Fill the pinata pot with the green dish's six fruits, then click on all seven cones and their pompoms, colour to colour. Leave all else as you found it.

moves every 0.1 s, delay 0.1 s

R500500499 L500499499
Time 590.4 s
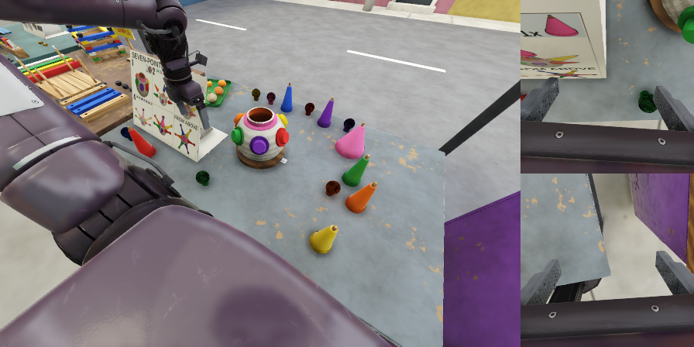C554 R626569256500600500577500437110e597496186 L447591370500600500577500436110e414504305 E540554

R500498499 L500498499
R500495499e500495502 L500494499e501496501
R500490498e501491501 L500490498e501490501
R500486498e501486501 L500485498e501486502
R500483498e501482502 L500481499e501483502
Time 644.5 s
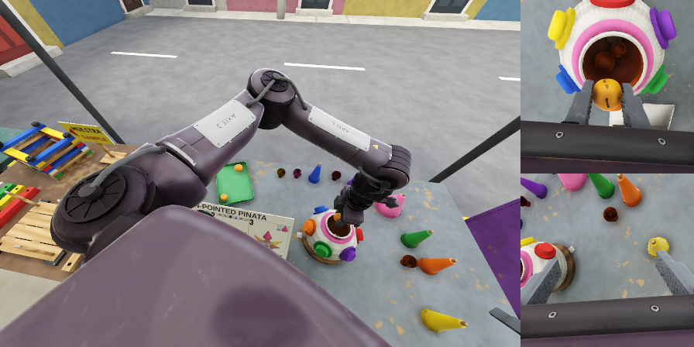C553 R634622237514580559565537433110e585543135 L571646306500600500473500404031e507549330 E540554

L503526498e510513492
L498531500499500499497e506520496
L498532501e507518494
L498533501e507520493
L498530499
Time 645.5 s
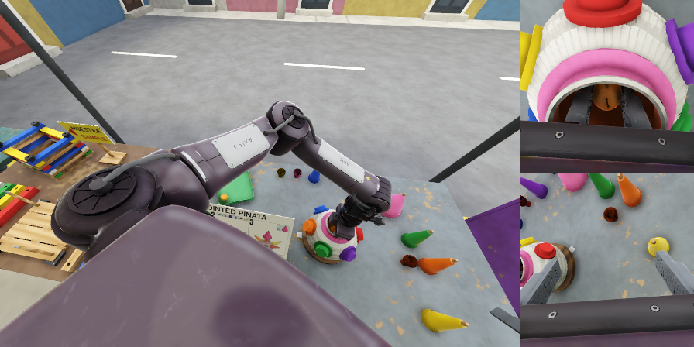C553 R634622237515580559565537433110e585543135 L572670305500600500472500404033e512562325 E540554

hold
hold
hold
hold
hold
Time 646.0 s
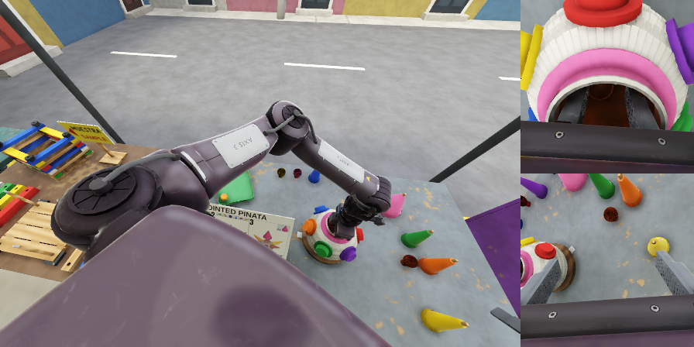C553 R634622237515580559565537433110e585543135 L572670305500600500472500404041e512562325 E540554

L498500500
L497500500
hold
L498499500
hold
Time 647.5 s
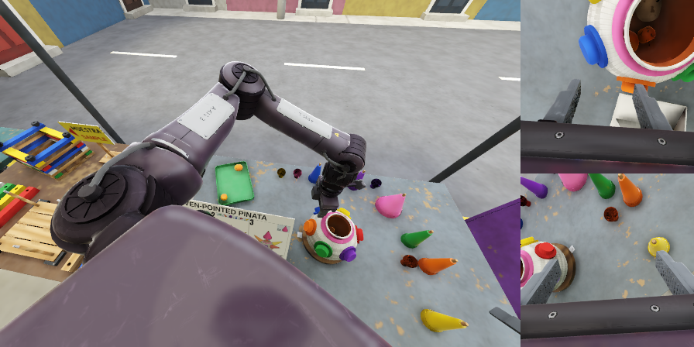C554 R634622237515580559565537434110e585543135 L551651325503600501501501400060e484550342 E540554

L457510539500484501500e460503510
L456511539500483501500e461502507
L456511540500483500500e460503505
L456512541500483500500e464504503
L455512541500483501500e467503500
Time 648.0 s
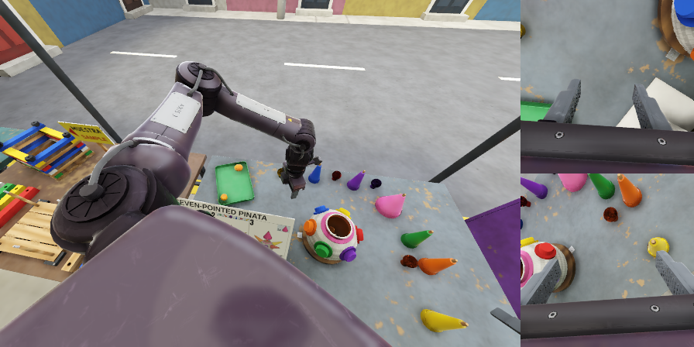C553 R635622236515580559565537433110e586543135 L527658347502600501532500405060e461552346 E540554

L456512540499483501500
L456513539499484501500
L456513539499484501500
L457513539500483501500
L457514539500483501500e487506497
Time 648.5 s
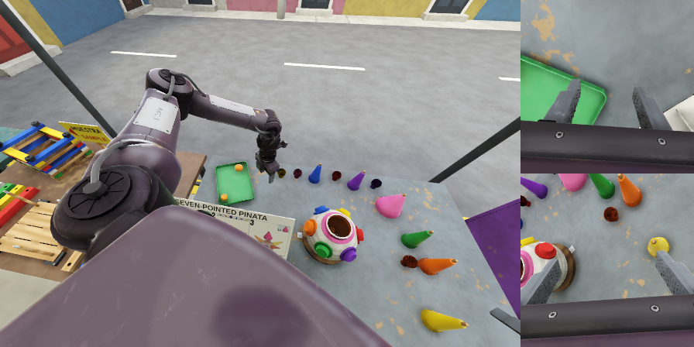C554 R635622236515580559565537433110e586543135 L504665369500600500561500421060e446556344 E540554

L457514540500484500500e491505498
L457514539501484500500e494505498
L458515538501483500500
L460514537500484500500
L463515533500486500500
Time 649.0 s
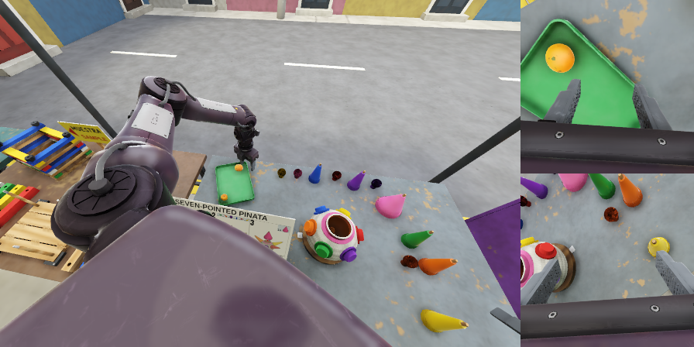C554 R635622236515580559565537433110e586543135 L483673389500600500581500441060e443558343 E540554

L471514527501488500500
L479512520501491500500
L489506510501495500500
L496501502
hold
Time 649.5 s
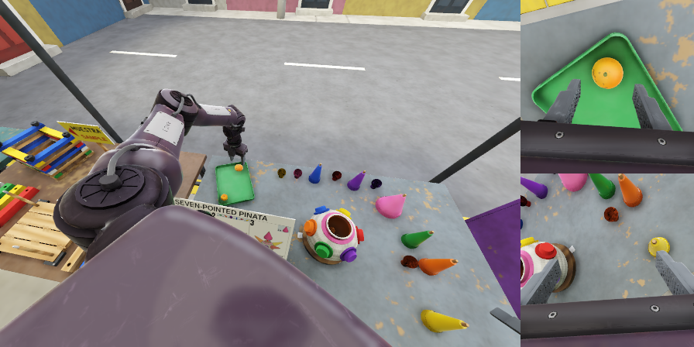C554 R635622236515580558565537433110e586543134 L471679400500600500590500456060e447566343 E540554

hold
hold
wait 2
L501499498
hold
hold
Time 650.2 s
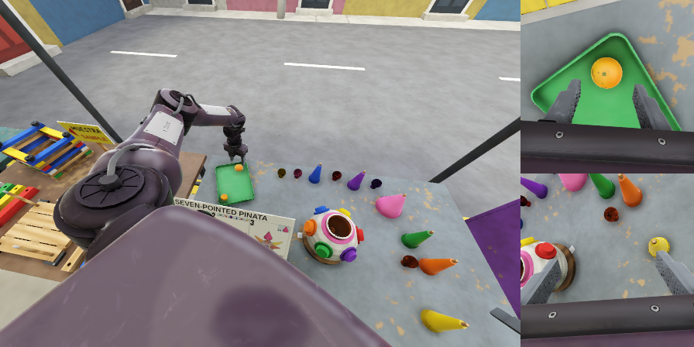C554 R635622236515580558565537433110e586543134 L471679400500600500590500455060e447565343 E540554

hold
L498511499500500500497
L498522499
L499524498
L500520499
L500516499
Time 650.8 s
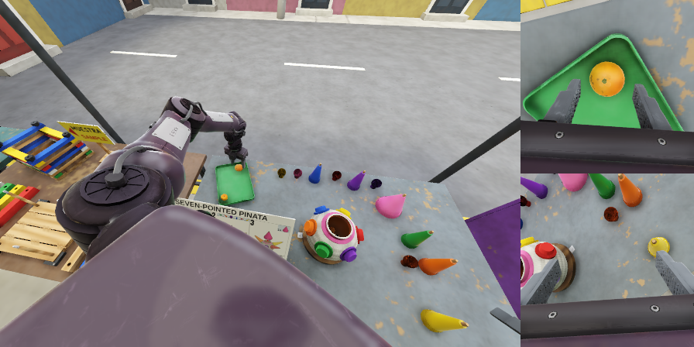C554 R635622236515580558565537433110e586543134 L471688400500600500590500456058e453573342 E540554

L500512499
L499509499
L499507499500500500497
L499504499
L500501498500500500497
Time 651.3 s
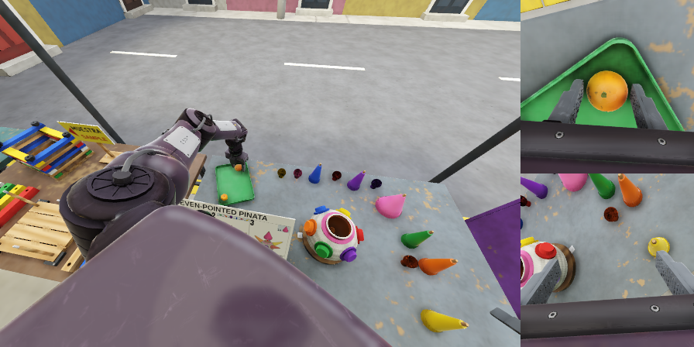C554 R635622236515580558565537433110e586543134 L471694400500600500590500456054e457578341 E540554

hold
L499498499500500500497
L499499499
L499499499500500500497
hold
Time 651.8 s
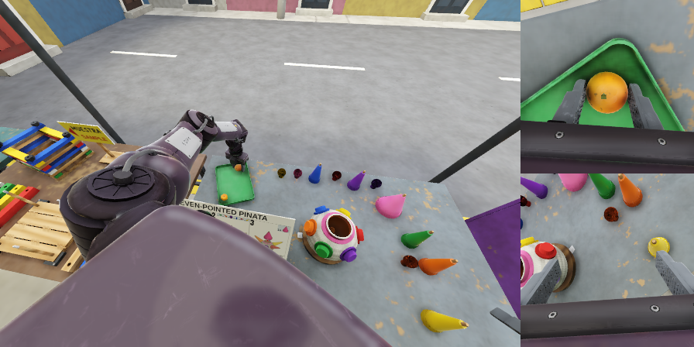C554 R635622236515580558565537433110e586543135 L471694400500600500590500456045e458578340 E540554

L499499499500500500497
hold
L500499499500500500497
hold
L499499498500500500497
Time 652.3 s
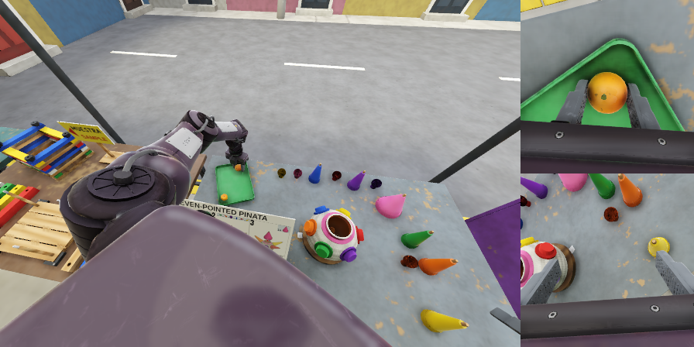C554 R635622236515580558565537433110e586543134 L471694400500600499590500456043e458578340 E540554

L499499498501500500497
L499499499501500500497
L499499499500500499497
L500499499500500499497
L500499499500500500497
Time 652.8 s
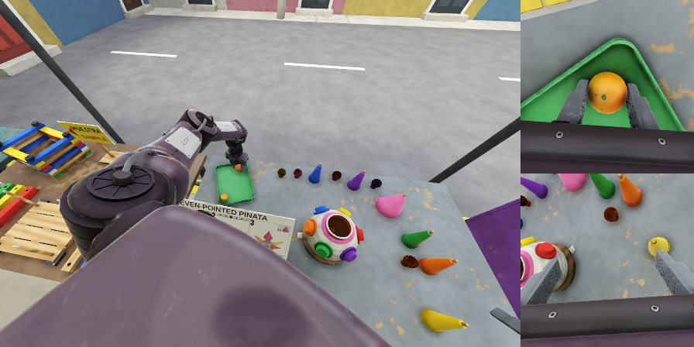C554 R635622236515580559565537433110e586543134 L471694400500600500590500455042e457578341 E540554

L500499499500500500497
L499499498500500500497
L499499498500500500497
L499499499500500500497
L499499499500500500497
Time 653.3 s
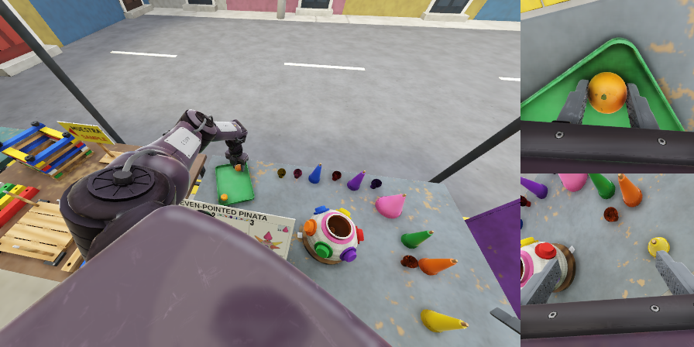C554 R635622236515580558565537433110e586543135 L471694400500600500590500455042e457578340 E540554

L500487498500500500497
L503465496500502500497e478467509
L512455487500506500497
L526462472500512500497
L538471462500516500497
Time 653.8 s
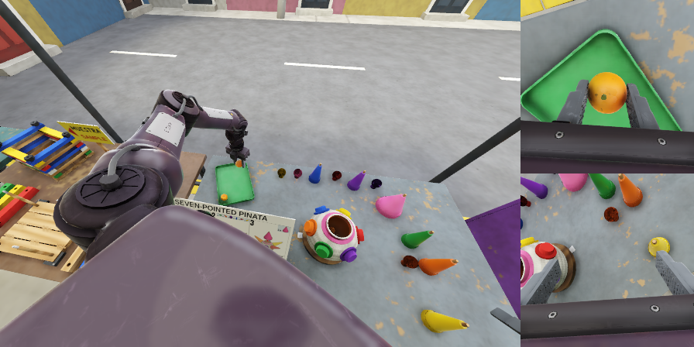C554 R635622236515580559565537433110e586543134 L477679394500600500585500447042e445563343 E540554

L542476459499517500497
L543479459499517500497e503487502
L543480459500517500500e510487504
L543481459500517500497
L542481458499517500497
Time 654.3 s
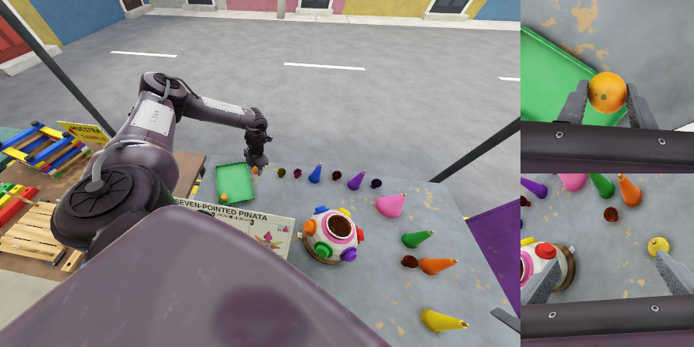C554 R635622236515580558565537433110e586543135 L501667372500600500563500422042e446555344 E540554

L542481458499517500500
L543482459500517499500e527492504
L543483459501517499497
L543483459501517499497
L543484458500517499497
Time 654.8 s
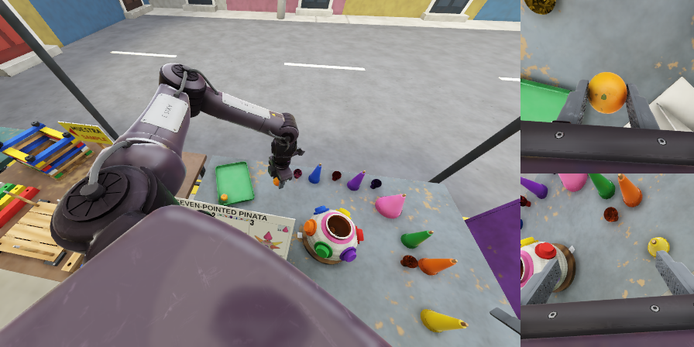C554 R635622236515580558565537433110e586544135 L525657349501600501534501406042e460552346 E540554

L543484458500517499500e540494498
L543484458500517499500e544492495
L542484459500517499500e544493492
L542485458500517500500
L543485458500516500500
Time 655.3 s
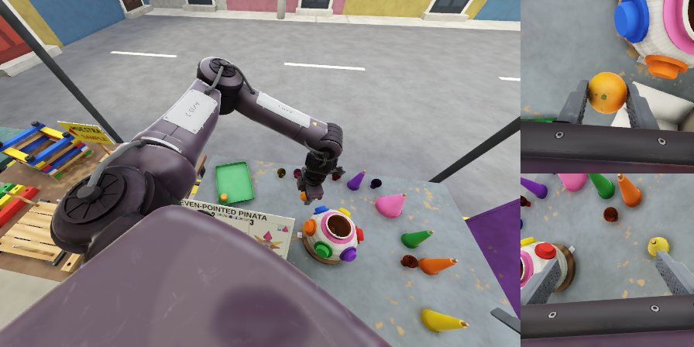C554 R635622236515580559565537433110e585543135 L547650329502600501505501400042e478549344 E540554

L541486459500516500497
L539489461500516500500e544495478
L534492466500514501497e542496475
L527497473500511501500e534499477
L517506483499507501500
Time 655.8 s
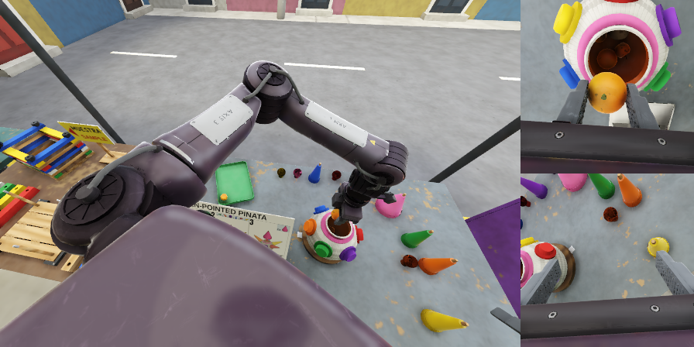C553 R634622237515580559565537433110e585543135 L570644307500600500474501403042e506547331 E540554

L505519493500503500497
L499527499
L498528501500500499497
L498525501
L499518500500500500500
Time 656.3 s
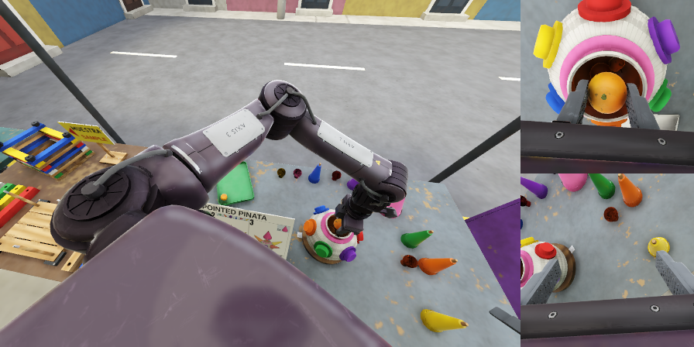C554 R634622237515580558565537433110e585543135 L572657305500600500472500404042e510555328 E540554

L499510499500500500510
L498503499500500500509
L498500500
hold
hold
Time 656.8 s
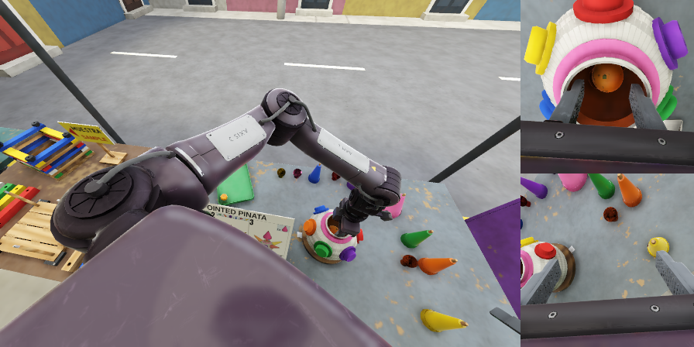C553 R634622237515580559565537433110e585543135 L572660305500600500472500404052e510557327 E540554

hold
hold
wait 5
L498499500
L497499500
hold
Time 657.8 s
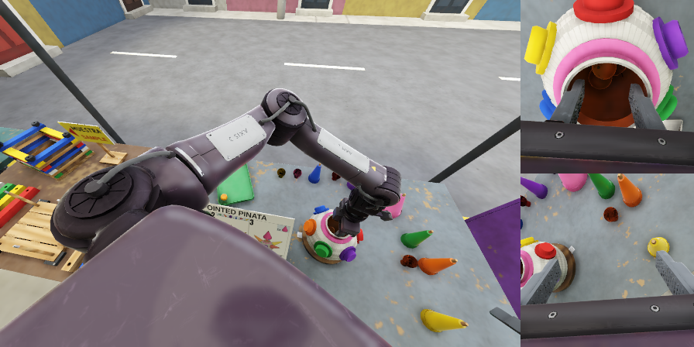C553 R634622237515580559565537433110e585543135 L572660305500600500472500404051e510557327 E540554

hold
hold
L498477500500500499500
L495457502500499498497e490473510
L479459510500496496500
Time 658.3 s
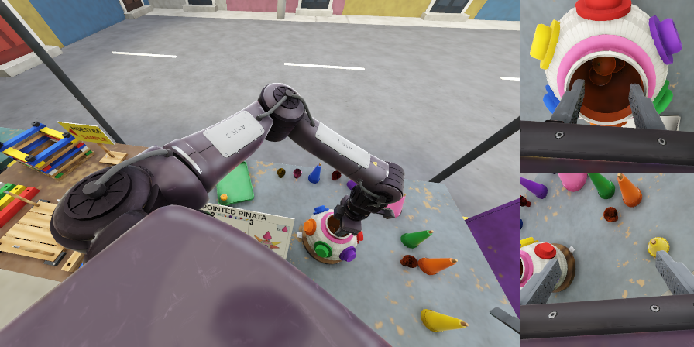C553 R634622237514580559565537434110e585543135 L571651305502600500472501404051e507551330 E540554

L459472517500494495500
L448486523500494496497
L445497524500494497500
L445504524500494499497e447499517
L446506523501493500500e448498512
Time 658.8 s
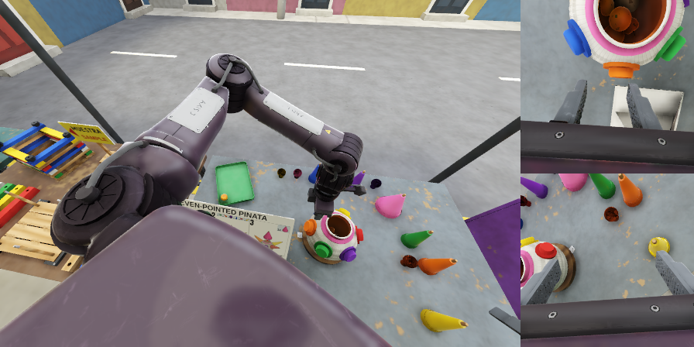C554 R634622237515580559565537434110e586543135 L546644317508600501484503401043e478546344 E540554

L447508522501493500497e447500508
L445510523500494501500
L444512524500494501500
L445512524501494501500
L445514523501493502500
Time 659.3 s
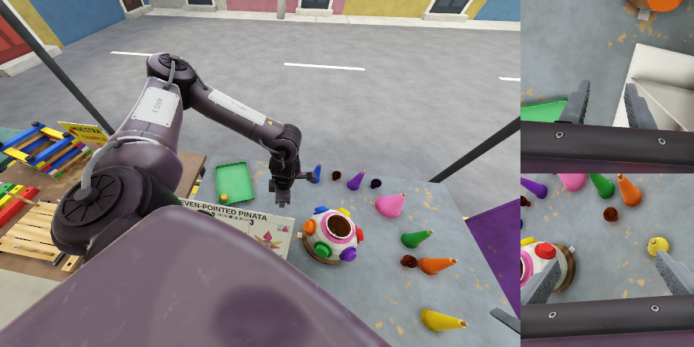C554 R635622236515580559565537434110e586543135 L516650330507600504496504400040e447548344 E540554

L446515522500493503500e454505487
L447516522499494502500
L448517522499494502500
L447519522499493503500
L447520522498493503500
